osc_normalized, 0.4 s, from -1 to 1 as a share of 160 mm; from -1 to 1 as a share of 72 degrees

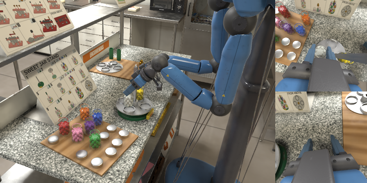R 505 -216 915, 77 0 -64, 0 -100 0, 62. L 492 108 1012, 62 -16 -77, -26 -97 -1, 39. Base. Camera 359 1175 1623, 7 -87 -50, -99 -11 4

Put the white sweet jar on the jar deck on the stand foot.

[0.000, 0.000, 0.000, 0.000, 0.000, 0.000, -0.31, -0.019, -0.014, -0.069, 0.000, 0.000, 0.000, 0.38, 0.000, 0.000, 0.000]
